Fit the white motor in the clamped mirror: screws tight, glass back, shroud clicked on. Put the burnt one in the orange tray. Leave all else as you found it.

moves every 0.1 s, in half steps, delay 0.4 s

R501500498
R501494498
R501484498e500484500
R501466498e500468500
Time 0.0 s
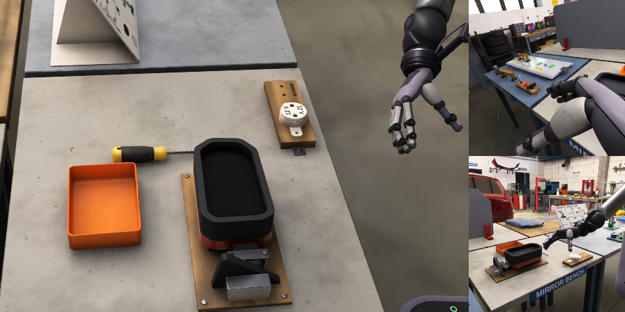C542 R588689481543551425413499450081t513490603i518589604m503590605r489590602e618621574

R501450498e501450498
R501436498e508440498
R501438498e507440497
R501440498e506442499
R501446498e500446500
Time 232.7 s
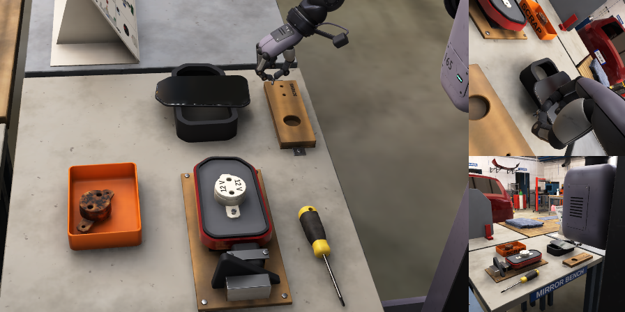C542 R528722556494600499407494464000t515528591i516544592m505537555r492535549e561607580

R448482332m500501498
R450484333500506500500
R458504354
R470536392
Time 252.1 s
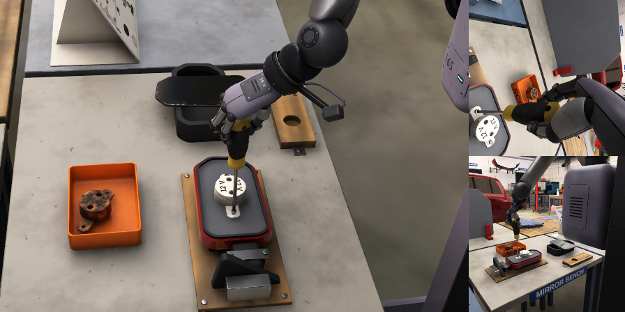C542 R510684472492595531404501474025t513518605i520556606m505557605r492536547e559588512

R502506508501656498500
R504506509501654498500
R505506508501654498500e455572517
R506506506499654497500e454560537
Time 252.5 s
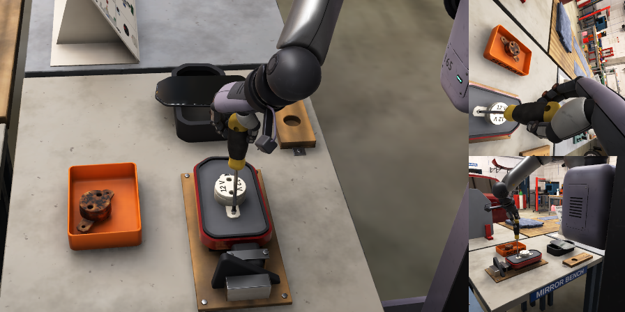C542 R510685473519595525419501558025t513518605i520556606m505556605r492536547e550600505

R506506506499654497500e451550568
R507508504499654497500e447546601
R509508505501656498500e448546635
R508508502501656498500e459552662
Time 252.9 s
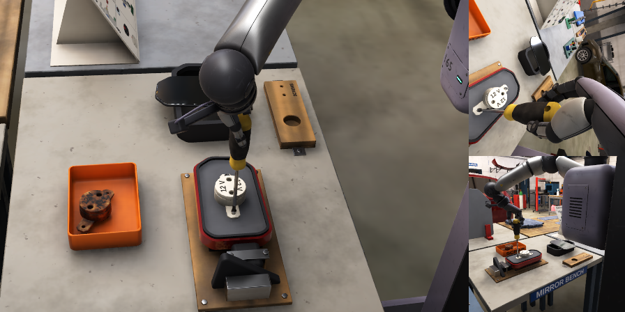C542 R511685473532595500494502600025t513518605i520556606m505556605r492536547e542613503

R508506502499656497500e475552675
R507506500499656497500e495548673
R507506497499656497500
R506506494498656499500
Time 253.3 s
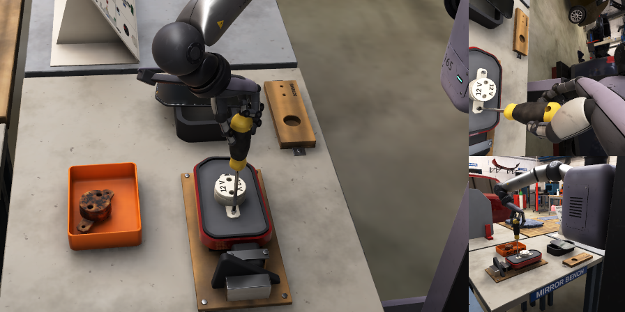C542 R511685473520595475573503568025t513518605i520556606m505556605r492536547e534621518

R505504491498648499500
R505494491497606498500e534466570
R503484495497550498500e518484535
R499484497498472499500e492512490
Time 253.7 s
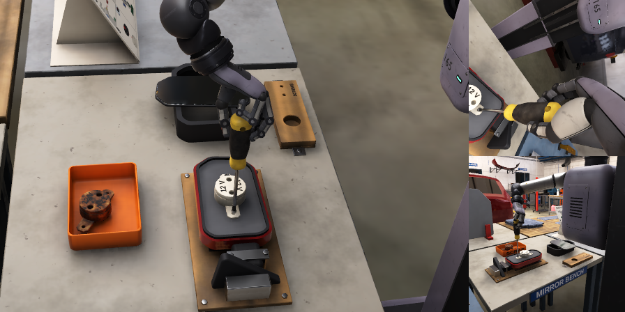C542 R512685473493595468599503486025t513518605i520556606m505556605r492536547e532627546

R497486501500410500500e472534450
R496494502500368500500
R497498501500352500500
R496498500500346500500
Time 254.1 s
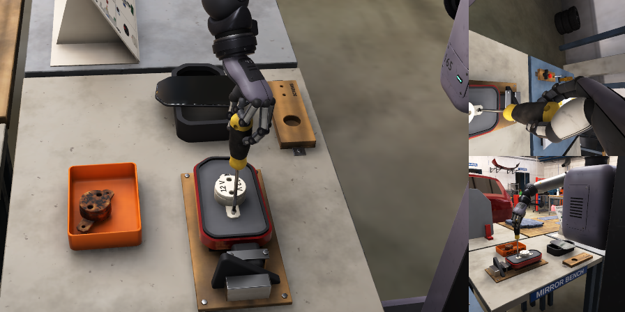C542 R512684473475595479570502428026t514518605i520556606m505556605r492536547e538622559

R497498498501346498500
R497496498501346498500e498506355
R498498496503346499500t502529489m500488495
R497496493502346501500e524468381
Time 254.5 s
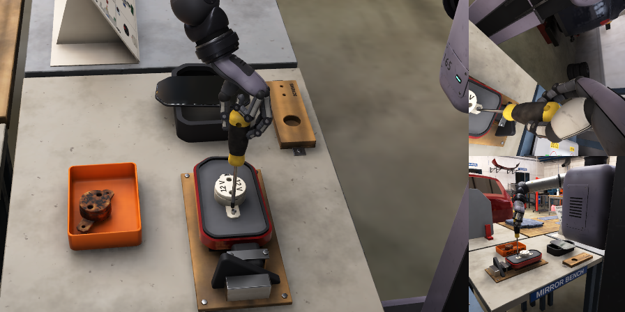C542 R511683473492595468598502481026t514518605i520556606m505556605r492536547e532628548

R498496492502346501500e536442395
R498494492501346503500e547414412
R499496494502346501500e549412443
R500496496502346501500
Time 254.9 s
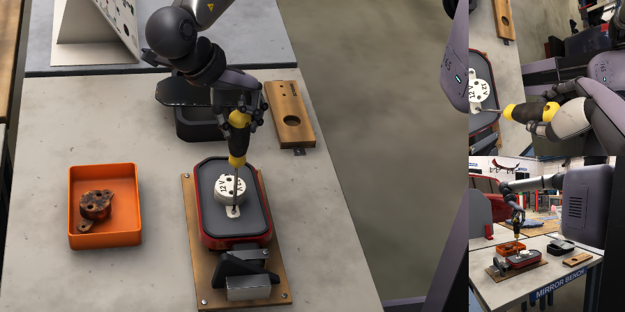C542 R511683473520594473577502564026t514518605i520556606m505556605r492536547e530630525

R500498496502346501500
R503498495502346501500
R504498493502346501500
R507496493500346500500
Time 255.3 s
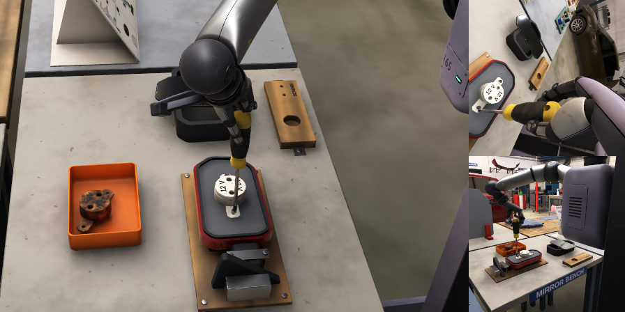C542 R511683473532595498498503600025t514518604i520556606m506556605r492536547e537619510

R509496494500348500500
R511498497500348500500
R513498498500348500500
R512500500500346500500
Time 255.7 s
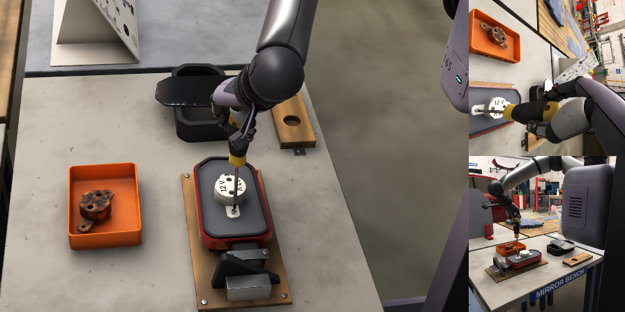C542 R510683473521595525421501561025t514518604i520556606m506556605r492536547e541608513

R512498500500354500500
R509498501499396502500t501529490i497484494
R506498499499444502500
hold
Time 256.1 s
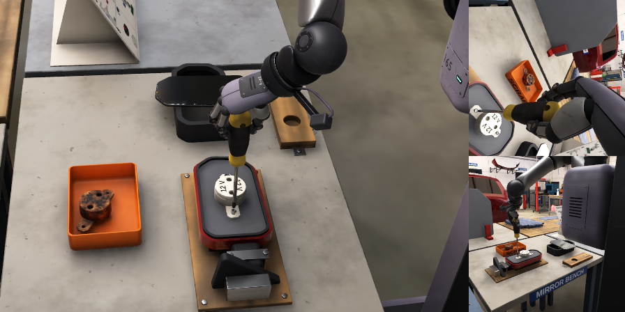C542 R510683473494595532403502478025t514518604i520556606m506556605r492536547e542601529

hold
hold
hold
R502510501
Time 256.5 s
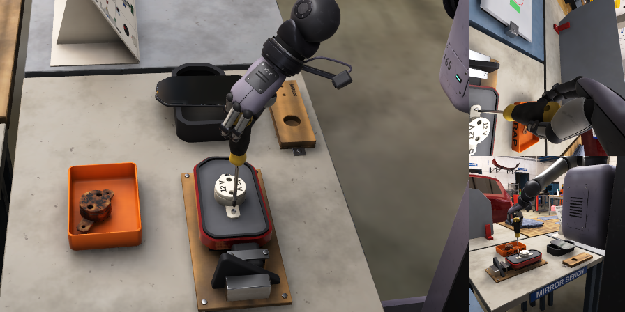C542 R511683473475595521437501422026t513518604i520556605m506557605r492536547e544601546

R501520498499508502500
R499520497499548502500
R496510495499596502500
R496506495500634500500
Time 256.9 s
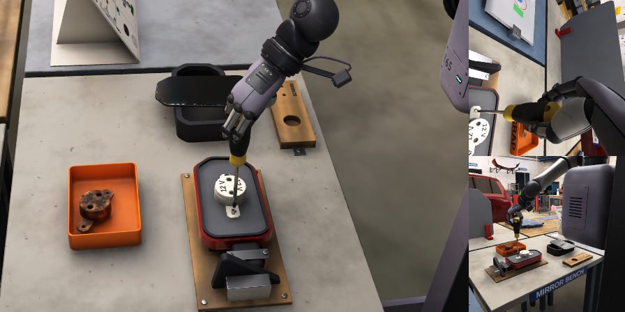C542 R511683472475595521439501421026t513518604i520556605m506557605r492536547e544602546

R493506496502650501500
R494504499502654501500
R496504502502656501500t505529490i498485495m499487495
R498504503500654500500
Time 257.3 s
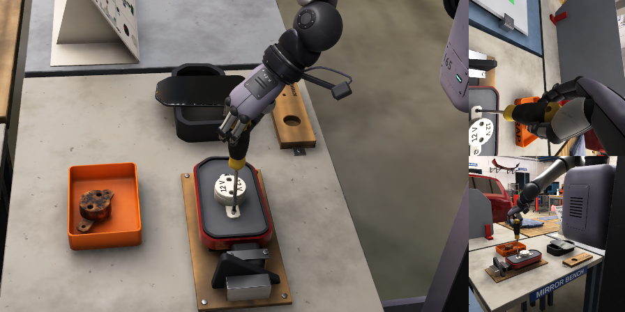C542 R511685472480595525423500436026t512518604i519556605m506557605r492536547e542602540

R500504504501654498500
R500504504501654498500
R502506508501656498500e489560453
R502506508501654498500t506529490
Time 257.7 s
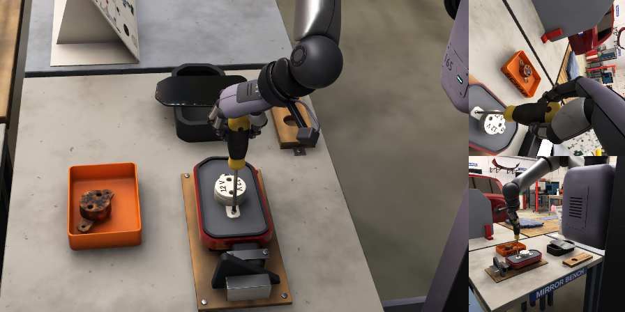C542 R510685472506595532402500518025t511518604i519556605m506557605r492536547e541605520

R505504508500654500500
R506504506500654500500
R506506506501656498500
R505506508501656498500
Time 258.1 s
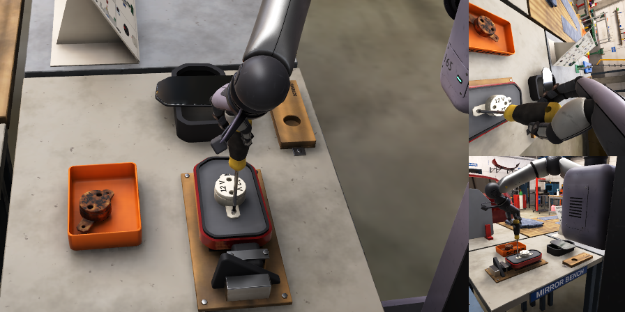C542 R510685473529595515452500587025t511518604i519556605m505557605r492536547e539615509

R507506504499656497500e470514606
R510506504499654497500e471522642
R511506502499656497500e478540670
R509506501499656497500e496542678
